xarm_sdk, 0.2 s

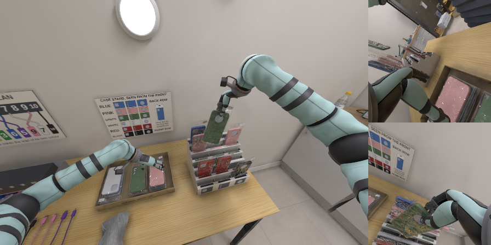R 564 -92 417, -17 22 -96, 98 9 -15, 7, tips 13 29 105, 20 48 105, 5 48 105. L 467 211 128, 21 -2 -98, -10 99 -4, 81, tips 12 11 103, 18 -90 104, 3 -89 105. Base. Head 6 32. Camera 109 10 675, 82 9 -57, 11 -99 0
right.set_servo_cartesian([563.7, -92.3, 417.0, -170.9, -13.5, 92.9])
right.set_gripper_position(69)
right.move_thumb(12.6, 29.0, 104.8)
right.move_index(20.4, 48.2, 105.4)
right.move_middle(5.2, 48.1, 105.3)
left.set_servo_cartesian([466.9, 211.5, 127.9, -177.4, 12.2, -174.0])
left.set_gripper_position(850)
left.move_thumb(12.3, 11.3, 102.8)
left.move_index(17.9, -89.8, 104.0)
left.move_middle(3.3, -89.4, 105.4)
base.move(0.0, 0.0, 0.0)
head.move(6.1, 31.9)

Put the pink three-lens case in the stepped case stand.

right.set_servo_cartesian([578.2, -137.8, 395.9, -176.4, -12.6, 98.7])
right.set_gripper_position(0)
right.move_thumb(13.6, 41.8, 100.7)
right.move_index(19.0, 42.8, 103.2)
right.move_middle(5.3, 42.2, 102.5)
left.set_servo_cartesian([482.8, 211.7, 106.5, -177.7, 6.6, -168.0])
left.move_thumb(12.3, 11.4, 102.8)
left.move_index(17.9, -89.8, 104.1)
left.move_middle(3.3, -89.6, 105.4)
base.move(-0.1, 0.0, 0.0)
head.move(6.1, 32.1)
